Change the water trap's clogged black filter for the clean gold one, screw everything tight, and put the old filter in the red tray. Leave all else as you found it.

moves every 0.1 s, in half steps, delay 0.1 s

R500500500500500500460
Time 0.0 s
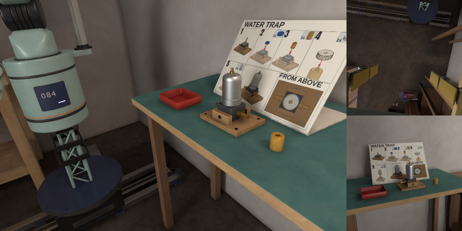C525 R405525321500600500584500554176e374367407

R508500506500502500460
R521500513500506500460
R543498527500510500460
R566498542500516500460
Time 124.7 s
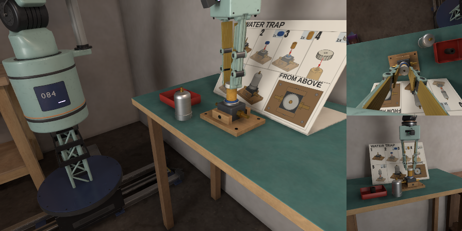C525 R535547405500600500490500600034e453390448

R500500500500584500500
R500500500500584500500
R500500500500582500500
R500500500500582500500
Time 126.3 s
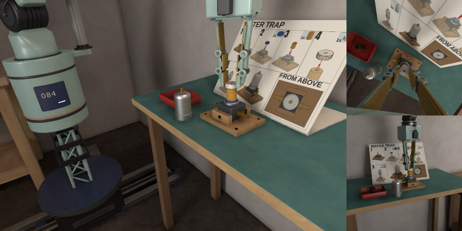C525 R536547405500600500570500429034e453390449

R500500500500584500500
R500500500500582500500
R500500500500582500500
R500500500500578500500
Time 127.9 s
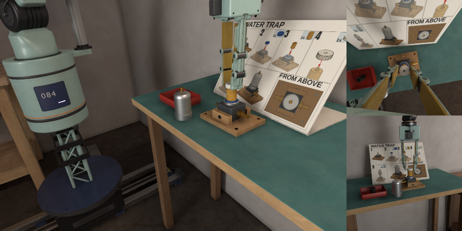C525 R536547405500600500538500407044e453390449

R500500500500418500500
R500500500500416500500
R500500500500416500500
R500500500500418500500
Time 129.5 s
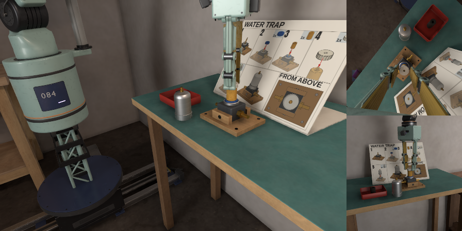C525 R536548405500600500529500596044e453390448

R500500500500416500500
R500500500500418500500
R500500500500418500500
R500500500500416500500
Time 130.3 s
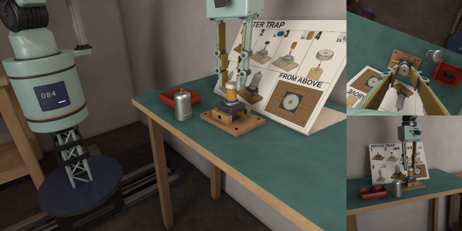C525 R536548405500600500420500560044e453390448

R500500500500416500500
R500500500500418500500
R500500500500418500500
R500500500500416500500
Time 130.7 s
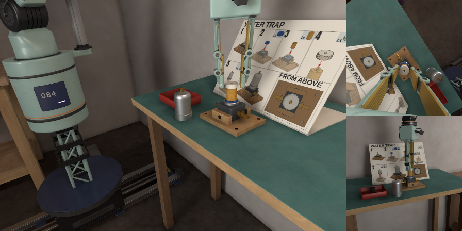C525 R536548405500600500400500503044e454390448

R500500500500416500500
R500500500500418500500
R500500500500422500500
R500500500500432500500
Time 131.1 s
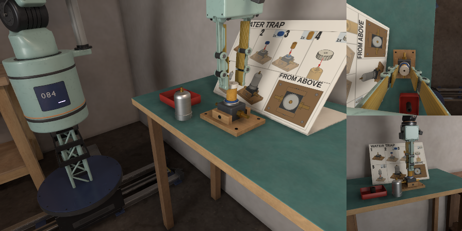C525 R536548405500600500416500445044e454390448

R500500500500452500500
R500500500500476500500
hold
hold
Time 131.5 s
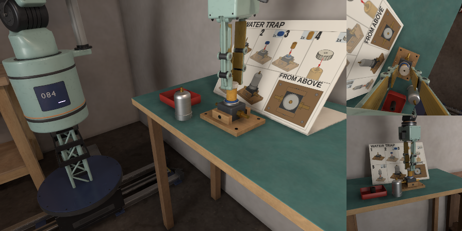C525 R536548405500600500431500428044e453390449

hold
R500500500500510500460
R500500500500524500460
R500500500500544500460
R500500500500562500460
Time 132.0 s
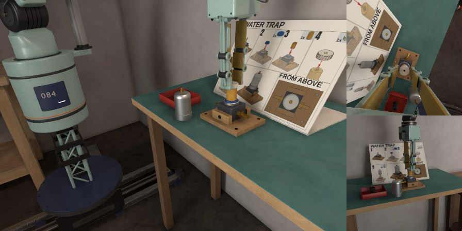C525 R536548405500600500423500436037e453390448

R500500500500574500490
R500500500500580500490
R500500500500584500490
R500500500500584500500
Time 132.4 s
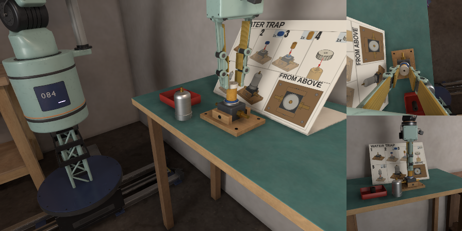C525 R536548405500600500401500486034e454390448

R500500500500584500500
R500500500499584499500
R500500500499582499500
R500500500499582499500
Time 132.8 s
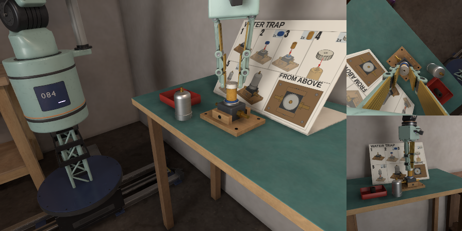C525 R536548405499600499411500546034e454390449

R500500500501584499500
R500500500501584499500
R500500500500582497500
R500500500499584499500
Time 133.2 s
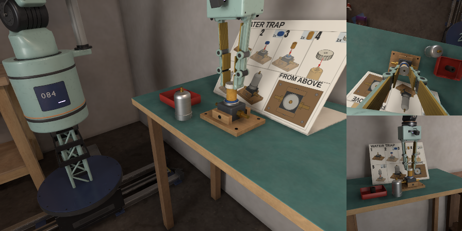C525 R535548405500600500454500589034e453390448

R500500500500584500500
R500500500500582500500
R500500500500582500500
R500500500500584500500
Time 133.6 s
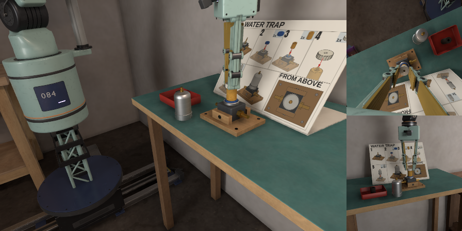C525 R535548405500600500513500599034e453390448

R500500500500584500500
R500500500500582500500
R500500500500584500500
R500500500500584500500
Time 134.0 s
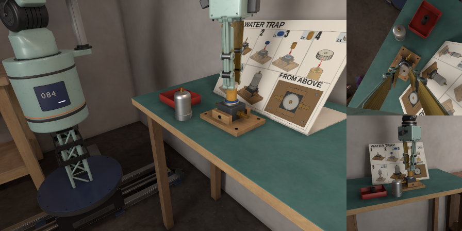C525 R535548405500600500568500573034e453390448

R500500500500584500500
R500500500500582500500
R500500500500582500500
R500500500500584500500
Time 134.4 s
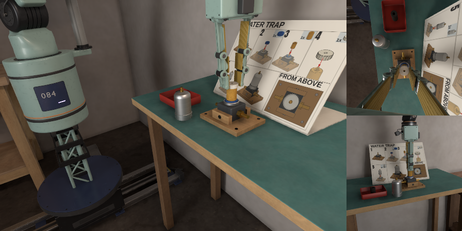C525 R536548405500600500598500520034e453390448

R500500500500584500500
R500500500500582500500
R500500500501584501500
R500500500501584501500
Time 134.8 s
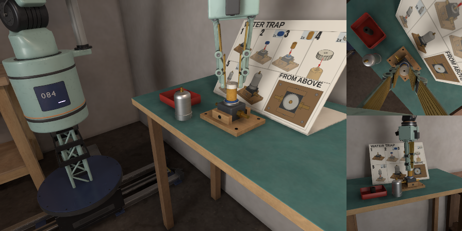C525 R536548405500600500592499460034e453390448

R500500500500584500500
R500500500500582500500
R500500500500582500500
R500500500500584500500
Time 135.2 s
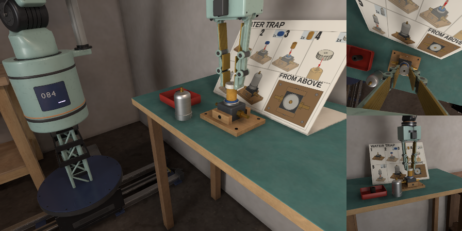C525 R536548405500600500552500415034e453390448

R500500500500584500500
R500500500500578500500
R500500500500568500500
R500500500500550500500
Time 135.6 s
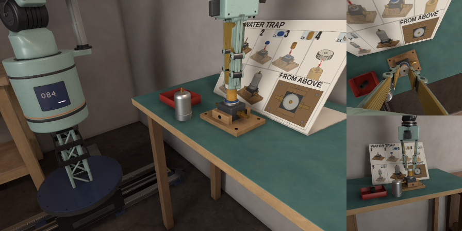C525 R536548405500600500496500400034e454390448

R500500500500524500500
R500500500500506500500
hold
hold
R500500500500490500510
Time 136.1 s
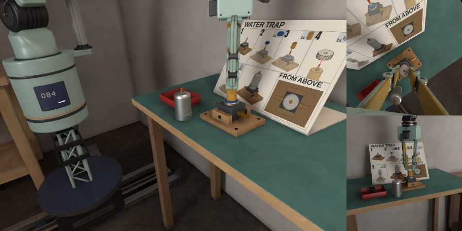C525 R536548405500600500479500402034e454390448

R500500500500478500500
R500500500500458500500
R500500500500438500500
R500500500500424500500
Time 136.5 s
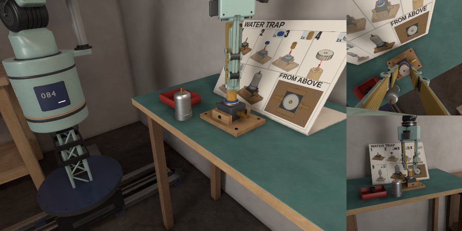C525 R536548405500600500501500400045e454390448

R500500500500420500500
R500500500500418500500
R500500500500418500500
R500500500500418500500
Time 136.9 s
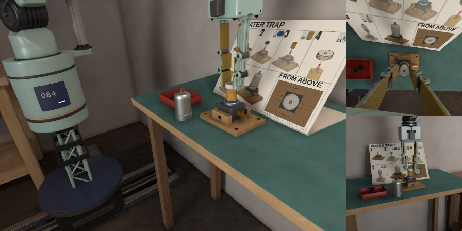C525 R536548405500600500557500418045e453390448

R500500500500418500500
R500500500500418500500
R500500500500418500500
R500500500500418500500
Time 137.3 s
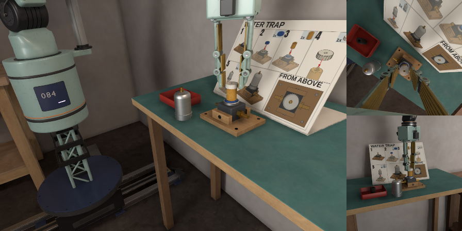C525 R536548405500600500594500465045e453390448

R500500500500418500500
R500500500500418500500
R500500500500418500500
R500498500500418500500
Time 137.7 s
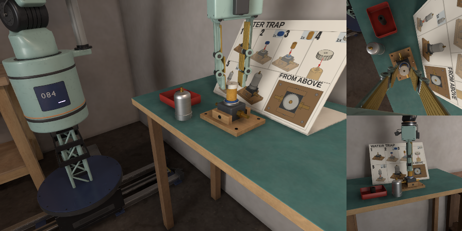C525 R536548405500600500598500517045e453390448

R500498500500418500500
R500500500499418501500
R500502500499418501500
R500500500500418500500
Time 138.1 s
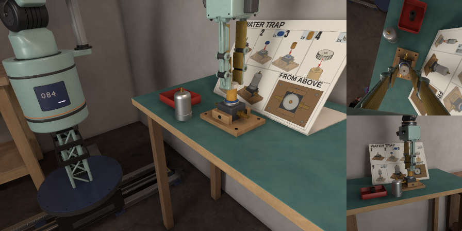C525 R536548405500600500565500576045e453390449

R500498500500418500500
R500500500500418500500
R500500500500418500500
R499500499500418500500
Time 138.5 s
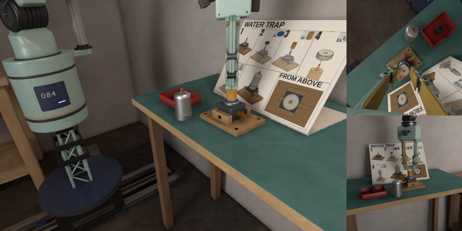C525 R536548405500600500510500599045e453390448

R500500500500418500500
R500500500500424500500
R500500500500434500500
R500498500500452500500
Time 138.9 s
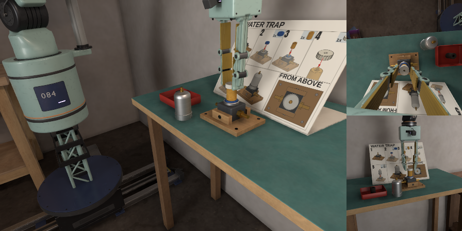C525 R536548405500600500454500589045e453390448

hold
hold
hold
R500500500500510500460
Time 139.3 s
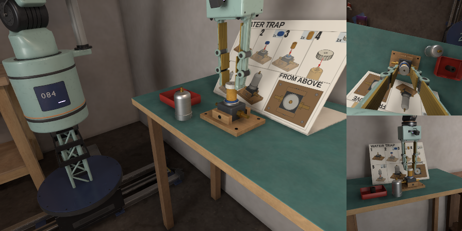C525 R536548405500600500441500581045e453390448

R500500500500522500460
R500500500500542500460
R500500500500562500465
R500500500500576500500
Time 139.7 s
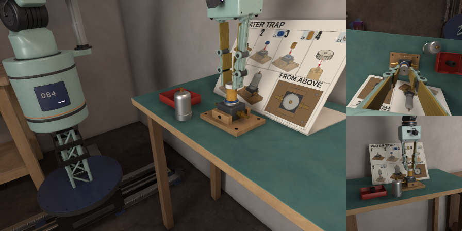C525 R536548405500600500461500592034e453390448

R500500500500580500500
R500500500500582500500
R500500500500582500500
R500500500500582500500
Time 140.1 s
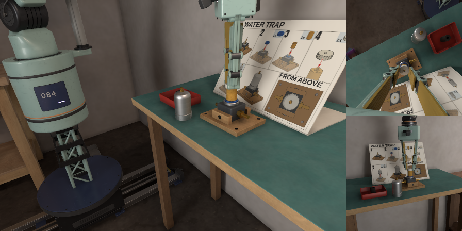C525 R536548405500600500519500598034e453390448

R500500500500582500500
R500500500500584500500
R500500500500584500500
R500500500500582500500
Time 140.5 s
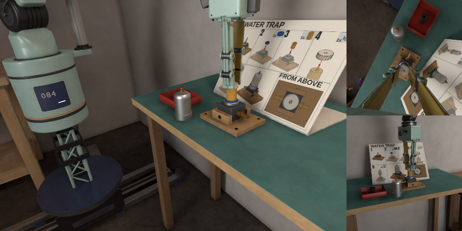C525 R536548405500600500572500570034e453390448

R500500500500582500500
R500500500500582500500
R500500500500582500500
R500500500500582500500
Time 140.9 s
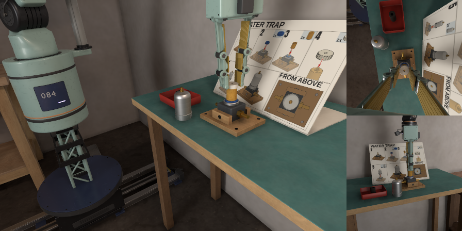C525 R536548405500600500599500516034e453390448

R500500500500582500500
R500500500500580500500
R500500500500566500500
R500500500500550500500
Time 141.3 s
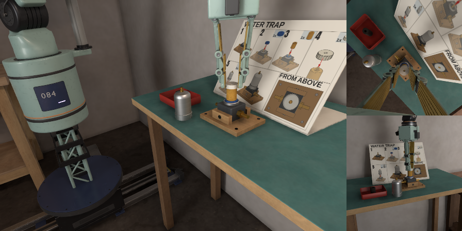C525 R536548405500600500591500459034e453390449

R500500500500542500500
R500500500500540500500
R500500500500540500500
R500500500500540500500
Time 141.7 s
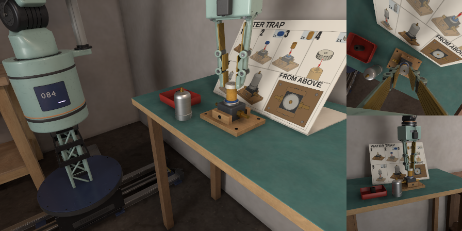C525 R535548405500600500574500433033e453390448

R500500500500530500500
R500500500500520500500
R500500500500514500500
R500500500500514500500
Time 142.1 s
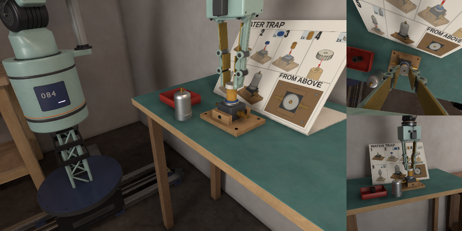C525 R535548405500600500560500420033e453390448

R500500500500516500500
R500500500500516500500
R500500500500514500500
R500500500500514500500
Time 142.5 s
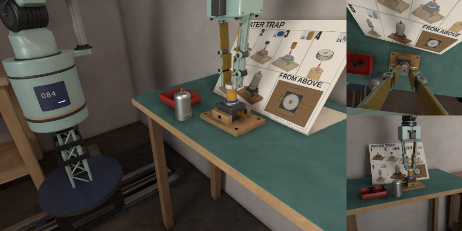C525 R535548405500600500552500414032e453390449

R500500500500516500500
R500500500500516500500
R500500500500516500500
R500500500500516500500
